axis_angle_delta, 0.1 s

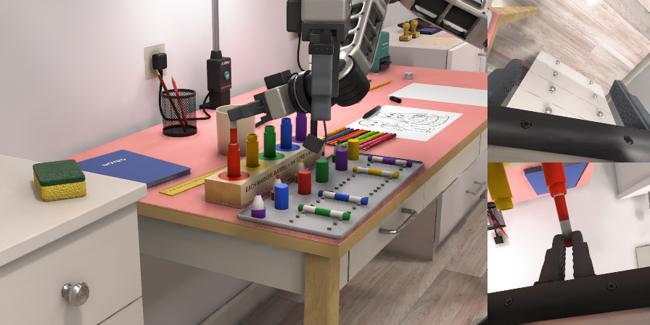R 555 -47 909, 89 -31 -34, 33 94 0, 10. L 376 322 1022, 0 0 -100, 0 100 0, 110. Base. Camera 306 1178 1212, 18 -94 -30, -98 -19 -1

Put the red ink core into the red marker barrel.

right position: 0.0 0.0 -3.4; rotation: -0.82 -0.08 0.56 0.1; gripper: 0.8
base: 0.0 0.0 0.0
